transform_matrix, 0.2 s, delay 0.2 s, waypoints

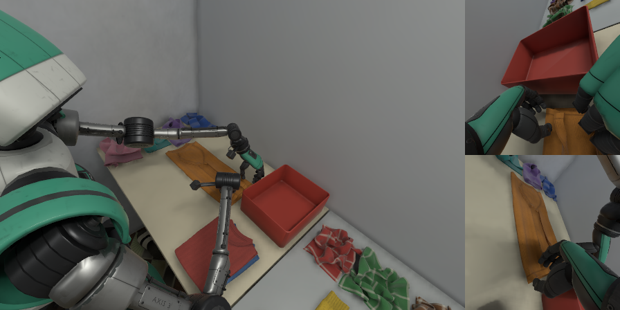R 503 -105 47, 11 -8 -99, 63 78 1, 31, tips 15 24 124, 21 70 126, 4 70 125, -12 71 122, -28 72 109. L 638 -91 48, -6 7 -100, -57 82 9, 31, tips 14 -24 124, 21 -70 125, 4 -70 125, -12 -70 122, -28 -72 110. Base. Camera 110 -499 707, 55 54 -63, 74 -67 8
right matrix: -0.771 0.626 0.114 0.503 0.620 0.780 -0.084 -0.105 -0.142 0.006 -0.990 0.047; gripper: 0.031; thumb: 0.015 0.024 0.124; index: 0.021 0.070 0.126; middle: 0.004 0.070 0.125; ring: -0.012 0.071 0.122; little: -0.028 0.072 0.109
left matrix: -0.820 -0.569 -0.056 0.638 -0.572 0.818 0.067 -0.091 0.007 0.087 -0.996 0.048; gripper: 0.031; thumb: 0.014 -0.024 0.124; index: 0.021 -0.070 0.125; middle: 0.004 -0.070 0.125; ring: -0.012 -0.070 0.122; little: -0.028 -0.072 0.110
base: 0.000 0.000 0.000

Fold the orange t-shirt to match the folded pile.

right matrix: -0.772 0.624 0.119 0.503 0.618 0.781 -0.085 -0.104 -0.146 0.007 -0.989 0.046; gripper: 0.032; ring: -0.012 0.070 0.122; little: -0.028 0.073 0.109
left matrix: -0.821 -0.568 -0.053 0.639 -0.570 0.819 0.063 -0.091 0.007 0.082 -0.997 0.046; thumb: 0.015 -0.024 0.124; little: -0.028 -0.071 0.110
